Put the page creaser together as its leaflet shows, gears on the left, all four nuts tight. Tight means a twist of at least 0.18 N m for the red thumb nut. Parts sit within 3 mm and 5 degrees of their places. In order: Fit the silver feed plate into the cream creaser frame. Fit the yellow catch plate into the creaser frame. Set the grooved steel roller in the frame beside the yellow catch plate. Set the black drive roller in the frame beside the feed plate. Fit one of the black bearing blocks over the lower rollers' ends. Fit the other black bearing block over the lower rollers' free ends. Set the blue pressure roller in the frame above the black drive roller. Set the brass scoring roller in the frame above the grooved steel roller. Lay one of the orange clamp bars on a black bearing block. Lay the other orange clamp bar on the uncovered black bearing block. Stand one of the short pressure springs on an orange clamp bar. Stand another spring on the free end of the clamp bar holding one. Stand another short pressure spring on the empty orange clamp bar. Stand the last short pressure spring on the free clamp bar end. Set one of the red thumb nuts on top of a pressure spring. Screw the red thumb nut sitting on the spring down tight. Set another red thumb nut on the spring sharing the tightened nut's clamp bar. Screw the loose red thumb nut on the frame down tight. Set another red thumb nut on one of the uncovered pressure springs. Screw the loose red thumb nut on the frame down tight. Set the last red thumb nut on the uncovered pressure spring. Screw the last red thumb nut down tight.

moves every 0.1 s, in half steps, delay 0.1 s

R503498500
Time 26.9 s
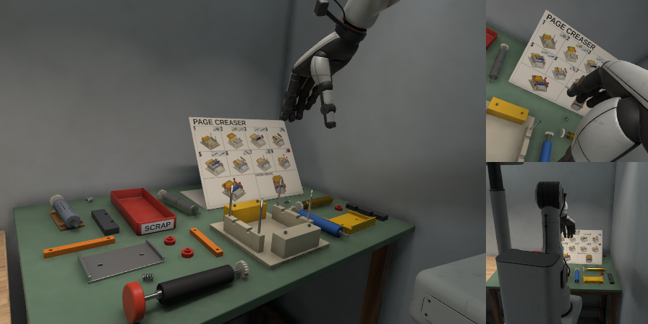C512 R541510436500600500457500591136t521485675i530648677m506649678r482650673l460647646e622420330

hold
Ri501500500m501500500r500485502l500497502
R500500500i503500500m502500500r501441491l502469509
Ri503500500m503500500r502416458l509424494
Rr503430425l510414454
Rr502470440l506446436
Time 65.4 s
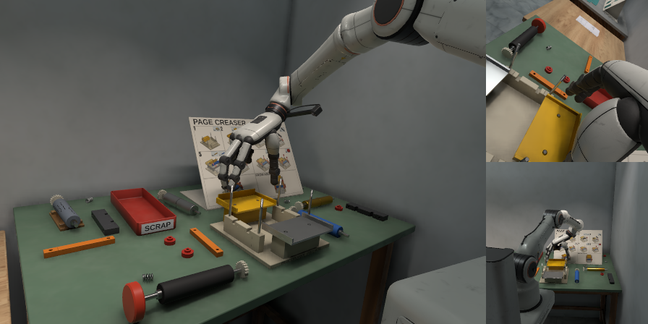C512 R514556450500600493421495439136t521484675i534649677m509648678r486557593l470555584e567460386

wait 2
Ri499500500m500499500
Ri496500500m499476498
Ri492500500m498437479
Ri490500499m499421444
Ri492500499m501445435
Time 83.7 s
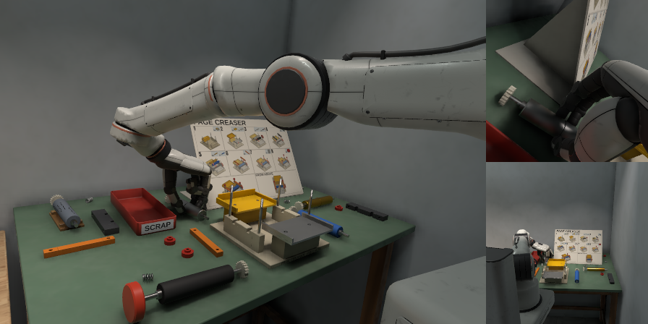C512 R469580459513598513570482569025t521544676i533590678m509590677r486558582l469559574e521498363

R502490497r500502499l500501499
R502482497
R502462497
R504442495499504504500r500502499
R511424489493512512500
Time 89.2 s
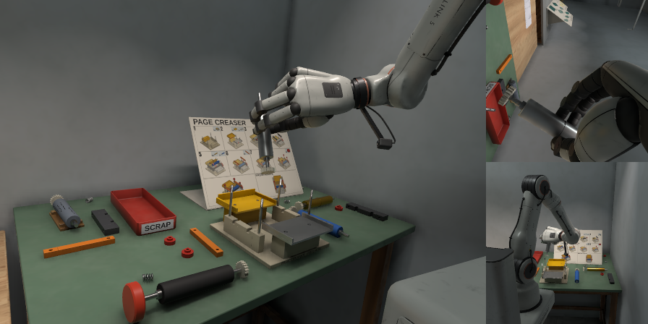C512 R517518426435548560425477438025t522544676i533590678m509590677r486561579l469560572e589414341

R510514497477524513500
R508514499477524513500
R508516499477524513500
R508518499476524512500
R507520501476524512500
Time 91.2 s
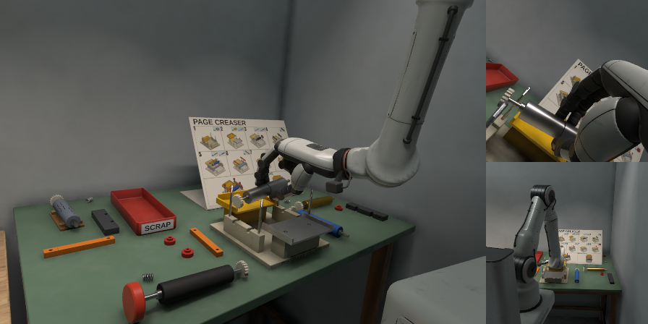C512 R522555433462578550442438552025t520543676i533589678m509590677r486561579l469560572e578426360

R501494498501500498500
R501496498
R500500500499502502500
R502520504492510504500
R501542511485518506500
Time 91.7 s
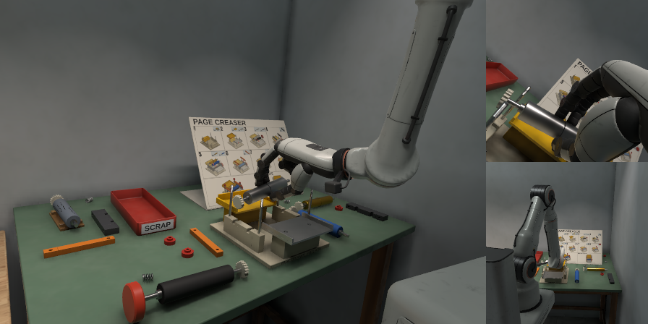C512 R523556433462578550443438554025t520543676i534589678m509590677r486561579l469560572e577426360

R501546508485516506500
R500538503492510504500t505537486i497482494
R503518500
R502504497
hold
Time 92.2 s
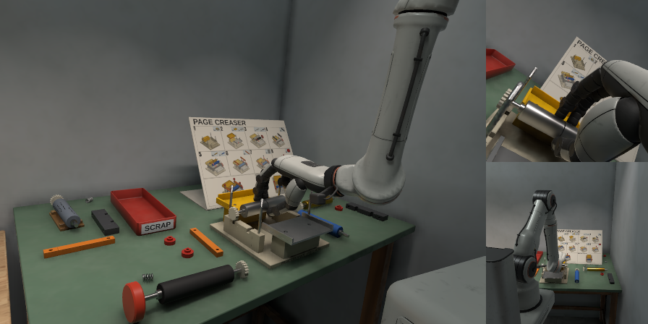C512 R522566435464581547451441564025t520543676i534589678m509590677r486561579l469560572e572432367

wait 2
R501500496499500502500
R501504496t506537486
R501506496498502503500
R499506494498502503500
R499506494498502503500
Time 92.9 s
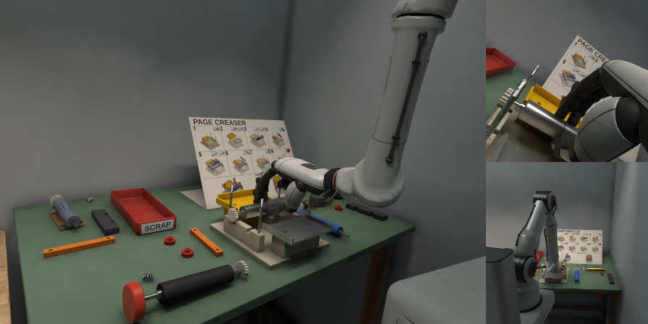C512 R522568434464581546452442565025t521543676i534589678m509590677r486561579l469560572e572434368

R499506494
R500506497499500502500
R501506498499500502500
R501504498
R501500498
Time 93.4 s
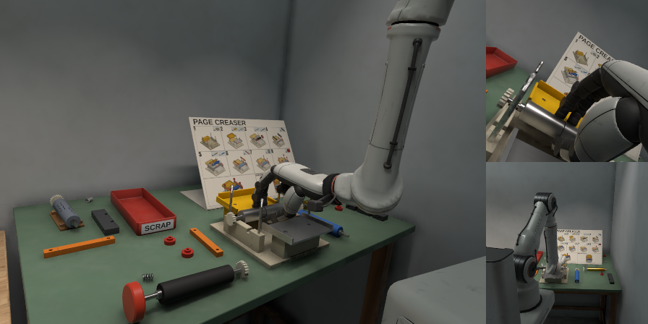C512 R522570433463581545453442567025t521543676i534589678m509590677r486561579l469560572e571436370

hold
hold
hold
R501500498t503519495i498490497m499491497
Rt500501500i500499500m500499500
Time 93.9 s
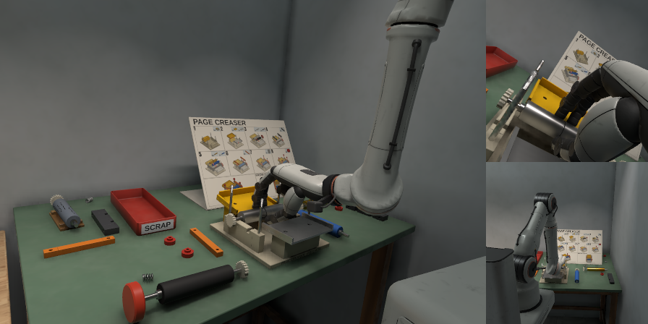C512 R522571433463581545453442567025t521543676i534589678m509590677r486561579l469560572e571436370

Rt500499500i500501500m500501500
Rt501500499i500503500m500502500
Rt501500499i500504500m500504500
Rt501499499i500504500m500504500
Rt501496500i500504500m500507501r500497504l501497503
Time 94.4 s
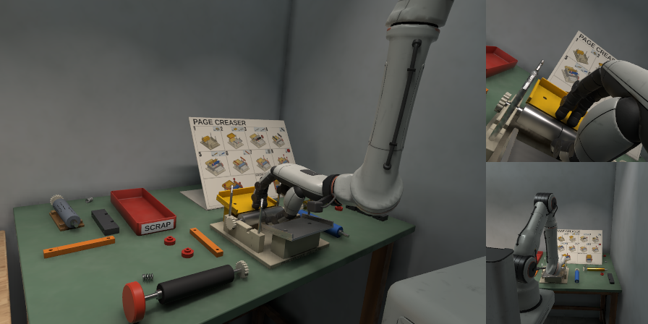C512 R522571433463582545453442567030t520540676i534592678m509591676r486561579l469560572e571436370

Rm500508502r500496505l500498504
Rt501496501m500507502r500497510l501497508
Rm500504501l500499505
Rm500498500r500499505
Ri499501500r500500503l501500502
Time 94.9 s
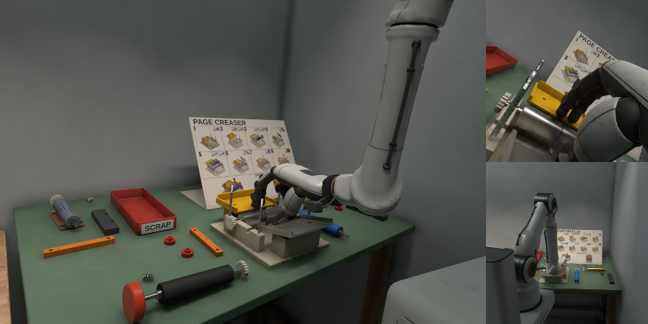C512 R522571433463581545453442567039t521537677i534595678m509600678r486557590l469556580e571436370

Rr500500503l501500502
Rm500496499r500500503l501500502
R502494497l500500502
R505486494t501499500l500500502
R506476492
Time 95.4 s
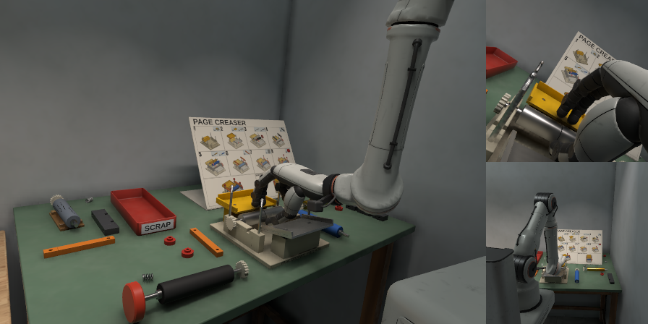C512 R522570433463581545453442567038t522537677i533596678m509595678r486557593l469556583e571436370

R507466491l501499501
R508458486502494497500t499500500m500501500
R508448483506484495500t499501500
R502456481508476493500
R497472485510470490500t500499500i500501500m500502500
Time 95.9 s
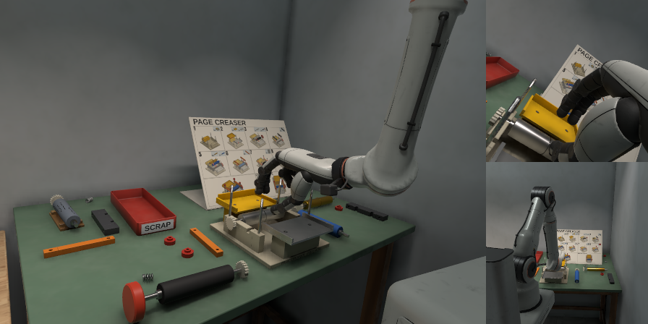C512 R523560430462581545447441561038t521536677i533596678m509596677r486557594l470555584e576428362

R494486485511468489500t500497500i500504500m500504500
R491488485510466490500
R489488484511466489500t500498500
R489490484513466490500
R489490481513466490500
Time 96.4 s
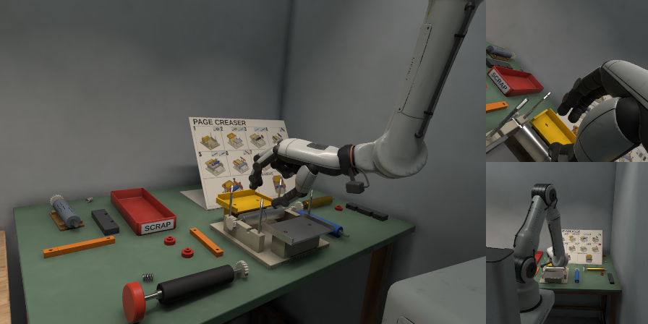C512 R521556425458581541425444535045t521534677i533600678m509600678r486557594l470555584e582424359

R489492481513468490500
R489492481513468490500
R488492480513468490500
R488492480514468488500
R488492480514468488500
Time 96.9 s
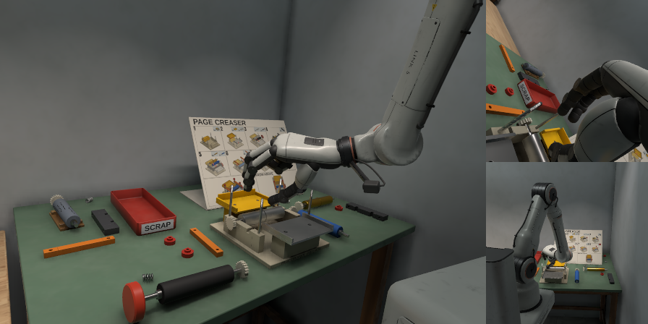C512 R518554421455581539414449506045t521534677i533600678m509600678r486557594l470555584e583423358

R488492480514468488500
R488492480514468488500
R486494479514468488500
R486494479514468488500
R488494480515468491500
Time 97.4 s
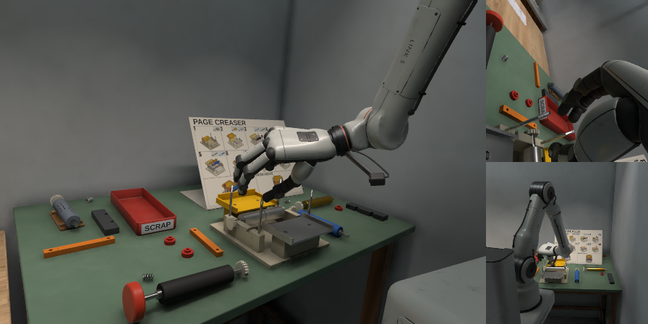C512 R513552415453581537412463469045t521534677i533600678m509600678r486557594l470555584e583421355

R488494480516468489500
R489496479514470488500
R487496477514470488500
R486496479516468489500
R486494479516468489500
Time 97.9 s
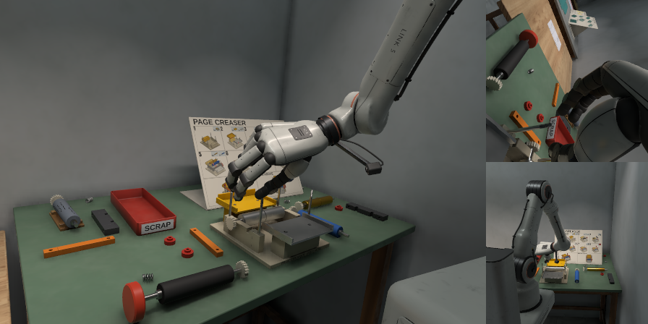C512 R509551409452580535423480440045t521534677i533600678m509600678r486557594l470555584e581420352

R488494480516470489500
R489496479516470489500
R487496477516470489500
R489496479516470489500
R487496477516468489500
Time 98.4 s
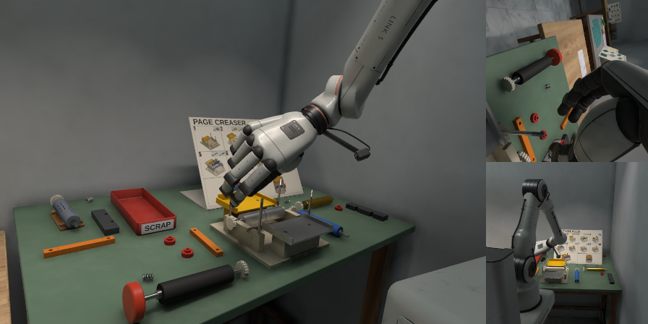C512 R505550404450580533443499418045t521534677i533600678m509600678r486557594l470555584e578419349

R488496480516468489500
R488496480516470489500
R489498479513470490500
R487498477515470491500
R489498479516470489500
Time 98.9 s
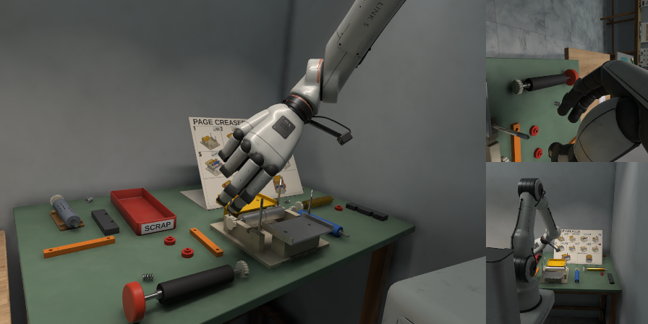C512 R502550399448580530468515406045t521534677i533600678m509600678r486557594l470555584e574418345

R489496479516468489500
R488496480516468489500
R488498480516470489500
R487498477515470491500
R487498477516468492500
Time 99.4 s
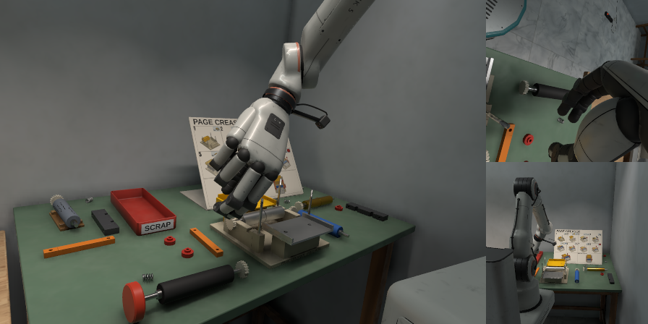C512 R498550393448581527502533406045t521534677i533600678m509600678r486557594l470555584e571417341

R489498479516468492500
R490498480515470491500
R488498480516470489500
R486498479517468491500
R489498479516468492500
